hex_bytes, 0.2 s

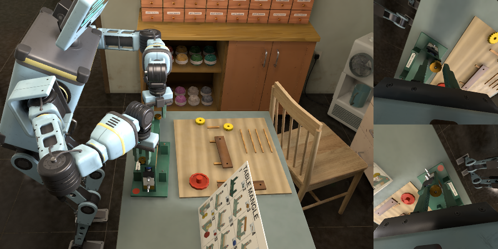R -126 943 900, 0 100 0, -95 0 30, 32. L -85 944 1146, 0 100 -1, 94 1 33, 37. Base. Camera 1128, 2 65 76, 100 -4 0

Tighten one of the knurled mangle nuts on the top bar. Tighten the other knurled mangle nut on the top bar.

800800800800800800AA48008008008008008009F1800800800
